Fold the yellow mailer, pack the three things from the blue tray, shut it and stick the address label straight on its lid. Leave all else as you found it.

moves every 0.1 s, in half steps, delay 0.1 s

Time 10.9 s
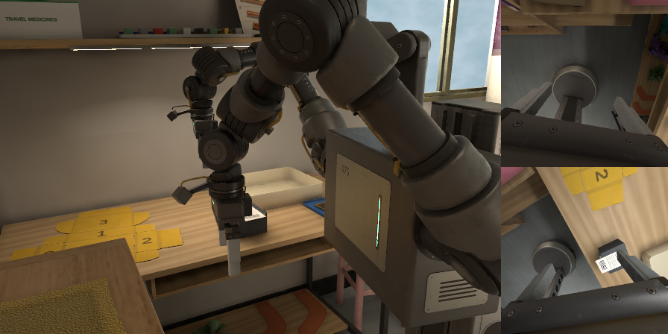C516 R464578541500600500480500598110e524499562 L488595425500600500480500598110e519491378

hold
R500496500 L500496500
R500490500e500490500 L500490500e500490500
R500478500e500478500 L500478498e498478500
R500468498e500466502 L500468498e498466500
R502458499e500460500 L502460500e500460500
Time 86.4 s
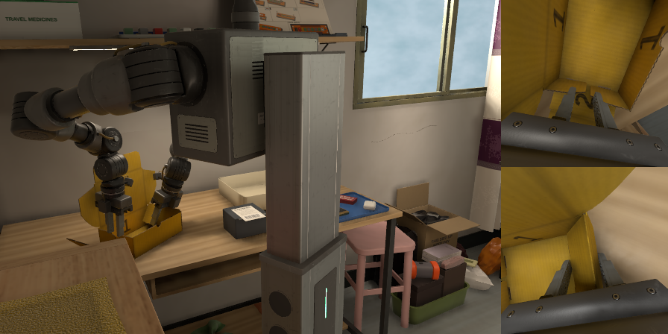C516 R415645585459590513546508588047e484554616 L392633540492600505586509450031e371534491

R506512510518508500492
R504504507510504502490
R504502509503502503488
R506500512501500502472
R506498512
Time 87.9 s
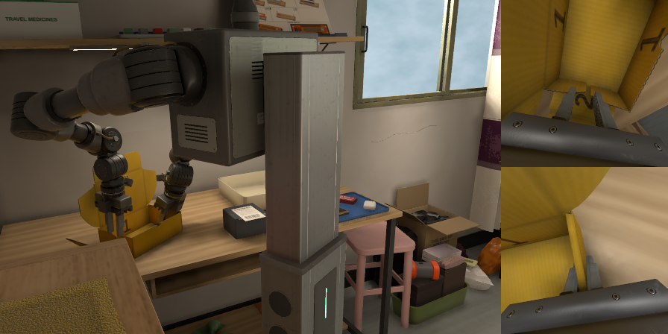C516 R417645588459588524550499587008e484556616 L392633540493600505586509450031e371534491

R499512504
R499514504
R499518504
R499522504
R499526504
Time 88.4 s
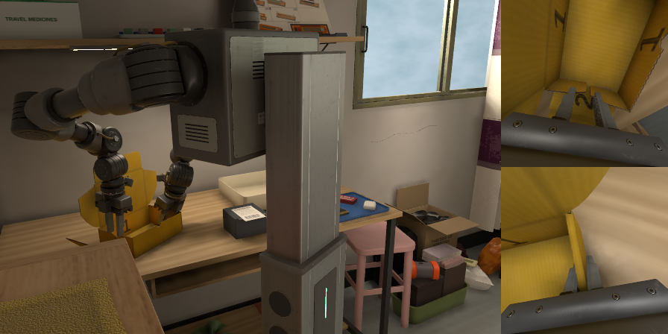C516 R417646588459588524550500587009e484556616 L392633540492600505586509450031e371534491

hold
hold
R499530504498498500490
R499534504
hold
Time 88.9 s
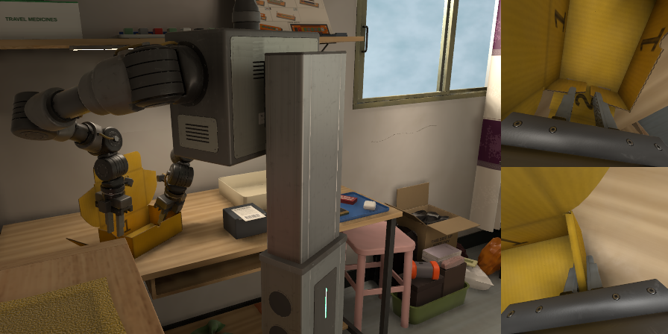C516 R417646588459588524550500587009e485556616 L392633540492600505586510450031e371534491

hold
hold
hold
R500538502e497508493
R500540502
R500542502
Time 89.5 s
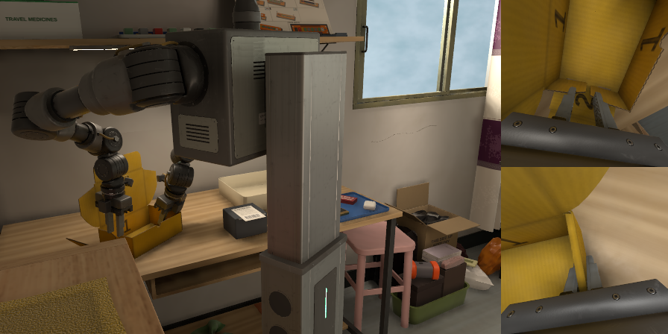C516 R417646588458588524550500587009e484556616 L392633540492600505586510450031e371534491

hold
hold
R500532502499498498507
R500524502
R500522502
R500522502
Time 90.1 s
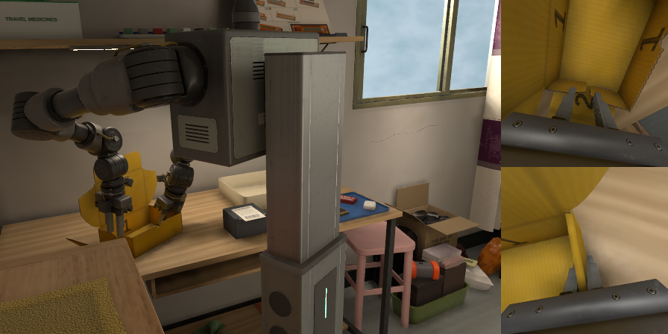C516 R417646588459588524550500587009e484556616 L392633540492600505586509450031e371534491

R500524502498498500507
hold
R500526502
hold
R500526502
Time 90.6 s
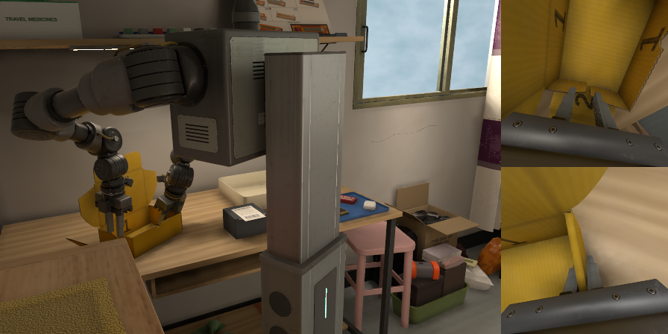C516 R417646588459588524550500587009e484556616 L392633540492600505586509450031e371534491

R500528502
hold
hold
R500528502498498500508
R500530502
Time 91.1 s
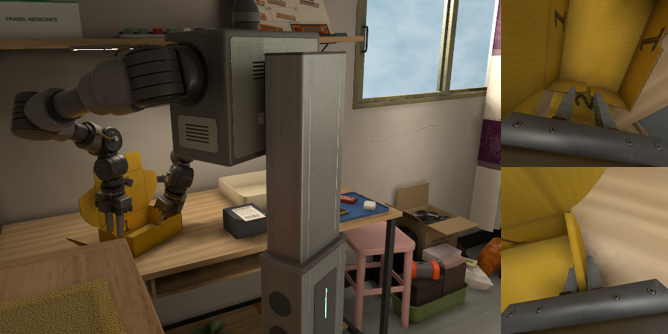C516 R417647588459588524550500587009e484556615 L392633540492600505586509450032e371534491

R500532502
R497532503
R497530503
R497532503
hold
hold
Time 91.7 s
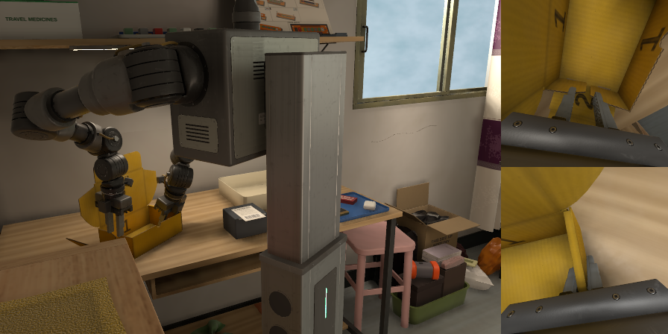C516 R417647588460589523550500587010e484556615 L392633540492600505586509450031e371534491

hold
R498526501501500502504 L499508498
R500520500 L499496496499500498504
R500514500 L504472491502500492500
R500508500 L510446484506498485500
L514434476509486478500e465460438
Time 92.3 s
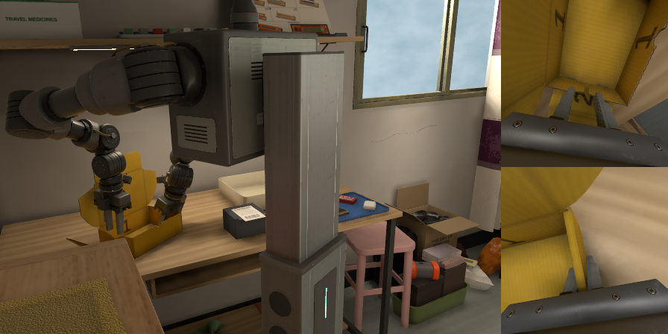C516 R417647588460589522550501587009e485557616 L393627537498600507587505451035e368531486

L513442470510470474500
L504464472508448473500
L496486474502430476500
L491498477497420477500
R500506500 L488500479497416477500
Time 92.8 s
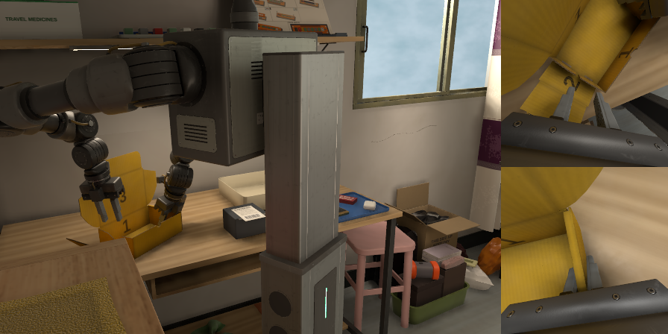C516 R417647588460589522550500587009e485556616 L394618530514598516599486500035e362529467

L488500481497416477500e493516441
L488500479497418477500e495512441
L487500478497418477500
L483500477497420479497
L469500464500434482500
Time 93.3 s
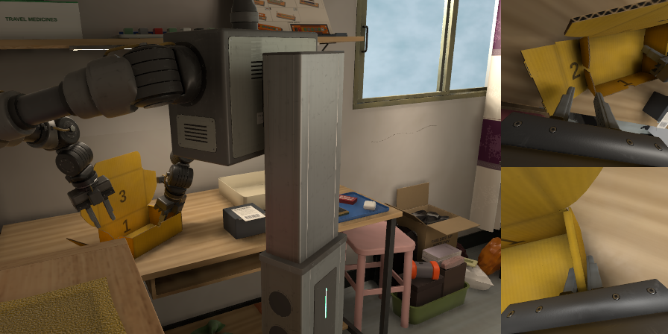C516 R417647588460589522550501587009e485557615 L390618524518595526567469568035e361533451

L452500450504452482493
L431504433508474485500
L419508426511490490500e512486396
L424528431512498493500e515494419
L436548448514500493500
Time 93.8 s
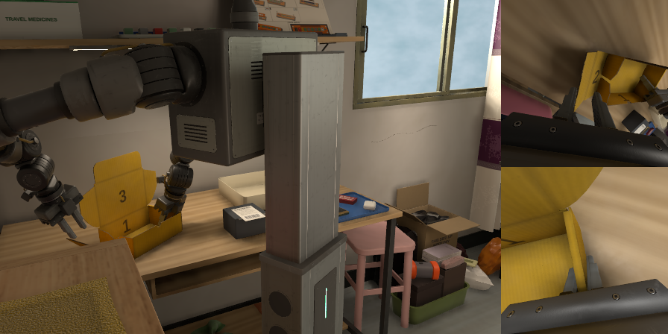C516 R417647588460589523550500587009e485557616 L373620507522590537545457578028e363532426

L463566475512500493500
L484572498512500494500
L508564520509500496500
L519550531507500497500
L521530532505500497500
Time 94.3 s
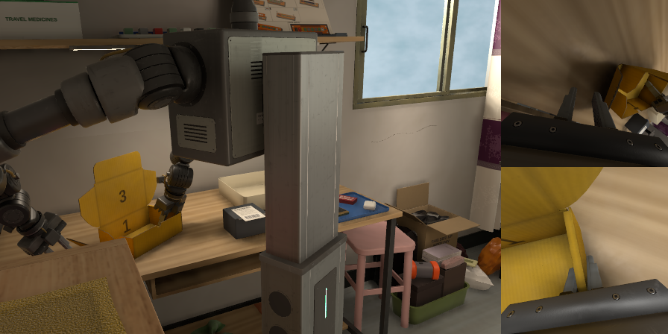C516 R417647588460589523550500587009e485557616 L370636508527585545543447573028e366542427

L515516524504500499500
L507504512
hold
hold
hold
hold
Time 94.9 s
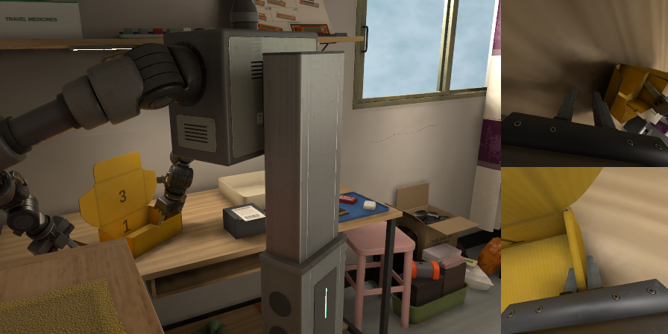C516 R417647588460589522550500587009e485557615 L372638511527584547542446572028e367545428

hold
L500500498
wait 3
L505494503500500498515
L511488505503498497531
L514484511505498497500
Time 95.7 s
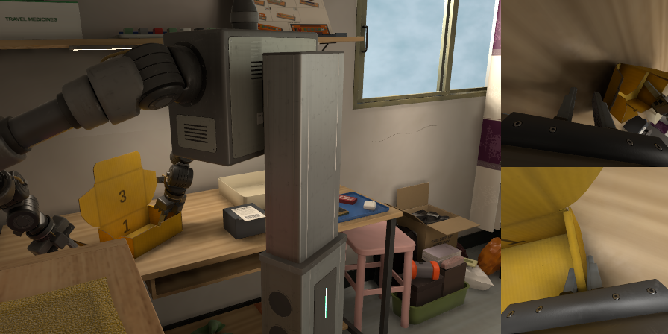C516 R417647588460589522550500587009e485557615 L373637511528583548542445572040e367544427

L513482515504500499517
L513474526504500499500e494490507
L517470533505500497507
L523472540505500495500
L528476546505500495507
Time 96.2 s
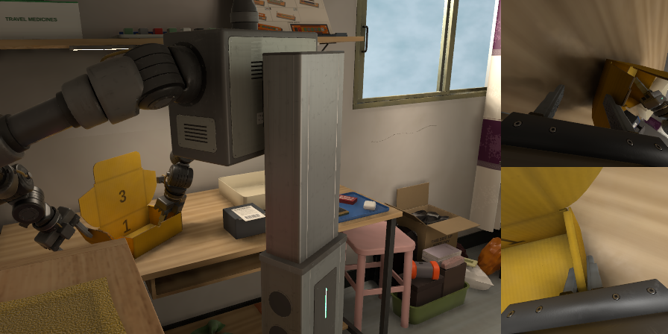C516 R417647588460589522550501587009e485557615 L377631517529581551540441570071e366543429

L529482552507500496500
L530490554507502497505
L529500552
L528506548502500499500
L526512545504500501500e502516533
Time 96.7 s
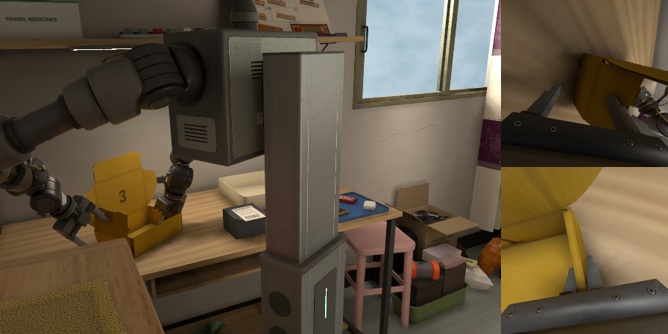C516 R417647588460589522550500587009e485557615 L385628530532577555539437567083e366547437

L523516542504500507490e502514533
L521518542498500516500
L523518542492498525484
L520524539486496532500
L516530530481496537496
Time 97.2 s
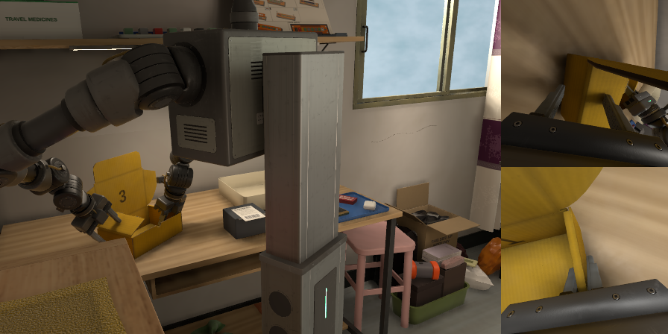C516 R417647588460589523550500587009e485557615 L390632541520582554546443568066e367551449

L510536517475494544500
L503540505475490547493
L499544498475486547500
L499548496479486544490
L496542493482486541492
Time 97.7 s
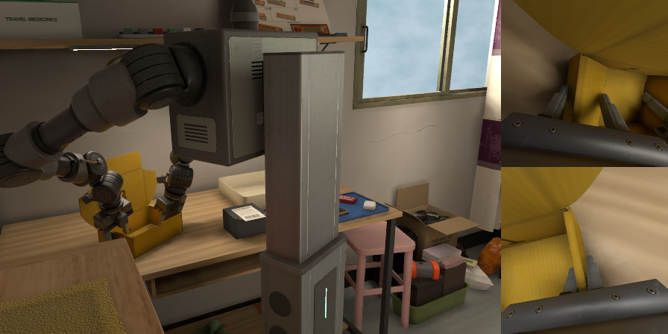C516 R417647588460589523550500587009e485557615 L392642543481592535555480581049e373556471

L499534494486488532493e546548550
L496518491489492520500e537542525
L494502488493494513478e523530505
L492492490e512516494
L497492493500500502490e503510488
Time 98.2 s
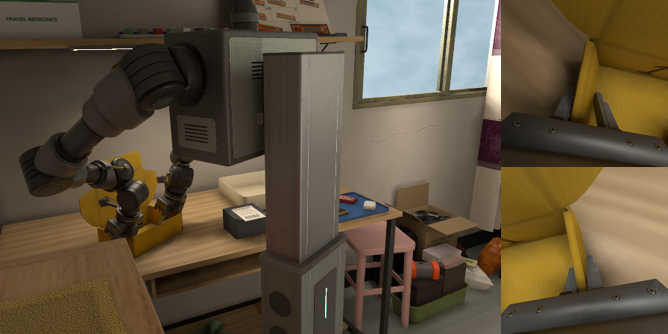C516 R417647588460589523550500587009e485556616 L391646541460589523550500587030e381565477

R498508501502502500500 L495494495500500502490e501510486
L495496495500502502490e502510484
L496498493500502502490e502510484
L496498493500502502490e502510484
L495498495500500502491
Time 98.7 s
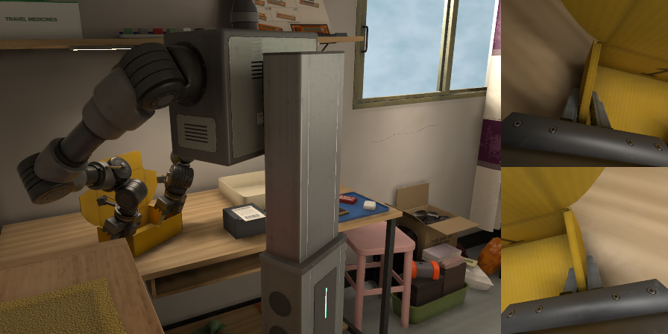C516 R417647588460589522550501587009e485557616 L390645539460589523550500587015e381568473

R500508502 L499500498501500502493
L500500500501502502495
L501498502502502500495
hold
hold
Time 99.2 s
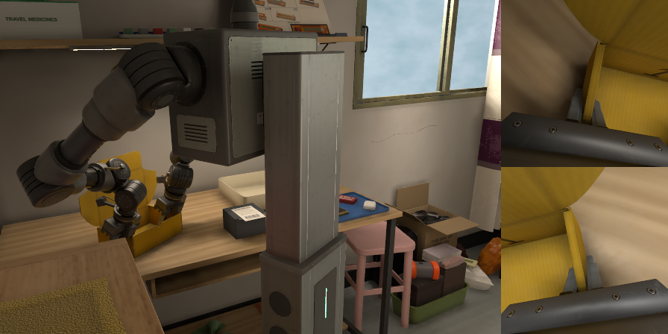C516 R417647588460589523550500587009e484557615 L389646539459589522550501587009e381568472

L501504502502500500508
L501510502e503510488
L502512500e506514485
L502516500e503512486
L502520500e504508491
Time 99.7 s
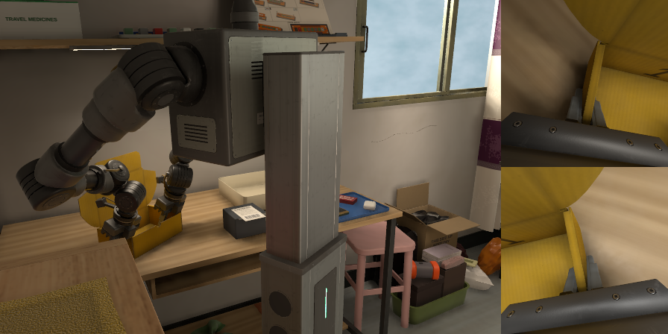C516 R417647588461589523550500587009e484557615 L389647539460589523550500587010e382570471

L502522500500500500508e502506492
L502526500
L500526500
L500528500
hold
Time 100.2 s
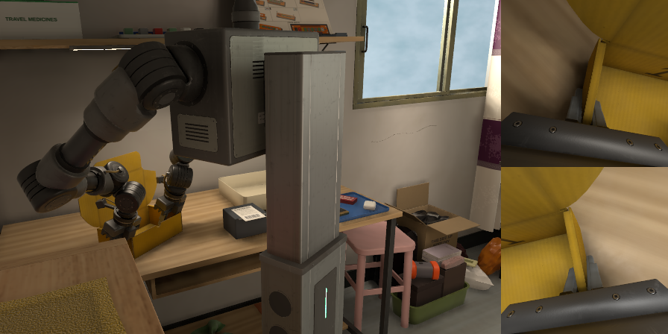C516 R417647588461589523550500586009e484557615 L389647539460589523550500587010e383570470

hold
R498504501501500502500 L500514500501500502504
R497502503500500500500 L498502500500500500500e504510493
R497496503 L498496501e506512491
R501492504500504500500 L497490503500504500500e504506493
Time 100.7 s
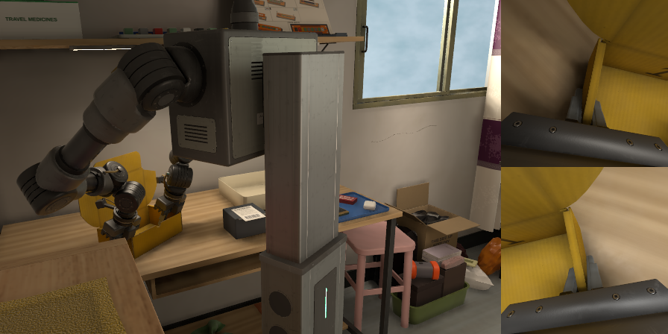C516 R417647588461589523550500587009e484557615 L389647539461589523550500587009e383572469

R514486503500512500500 L497484512500512502500
R524484503500520500500e504500501 L495484521500518500500
R526488504500522500500 L494488527500522500500
R521494505500518500500 L494494525500518500500
R514500503500512500500 L498498516500510500500
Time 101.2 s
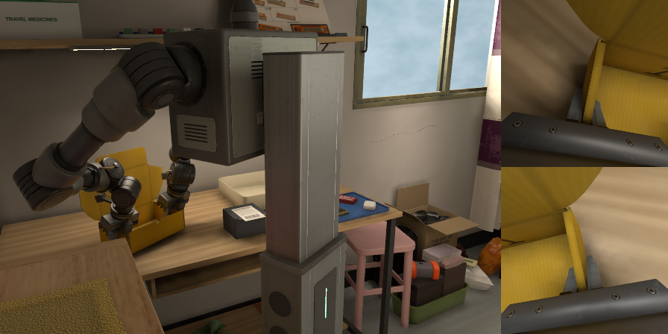C516 R422644589464589528562500578009e486558616 L388644544464589528562500579009e381568470

hold
hold
hold
B500500495
B500500481
R502500500 B500500462
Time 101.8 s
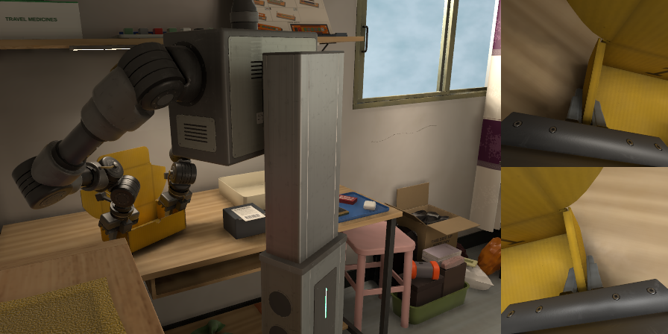C516 R424644590465589529564500577009e489558616 L388644546465589529564500577009e380568473

R503500503 L503498503500502500500 B500500448
B500500442
L503500503 B500500448
B500500461
L499500496 B500500481
